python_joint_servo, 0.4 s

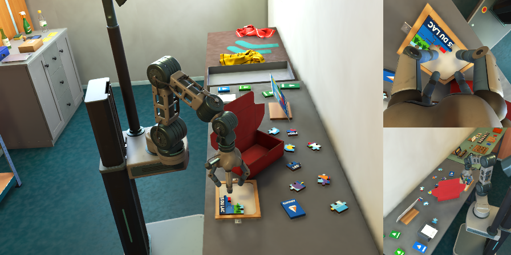R joints 77 -33 -2 132 0 50 -122, 293 -350 76, 0 0 -100, 20 98 0, 60, tips 0 -39 157, 40 0 158, 0 40 158, -40 0 158. Torso joints 576. Base. Camera 91 -1467 1022, 6 85 -52, 98 -14 -11
arm.servo_j([1.344, -0.582, -0.040, 2.297, 0.003, 0.880, -2.136])
arm.gripper.move(0.060)
arm.move_thumb(0.000, -0.039, 0.157)
arm.move_index(0.040, 0.000, 0.158)
arm.move_middle(0.000, 0.040, 0.158)
arm.move_ring(-0.040, 0.000, 0.158)
torso.move(0.576)
base.move(0.000, 0.000, 0.000)

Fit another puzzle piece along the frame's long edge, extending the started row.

arm.servo_j([1.102, -0.626, -0.111, 2.201, -0.001, 1.053, -1.861])
arm.move_thumb(0.000, -0.040, 0.157)
arm.move_index(0.040, 0.000, 0.157)
arm.move_ring(-0.040, 0.000, 0.157)
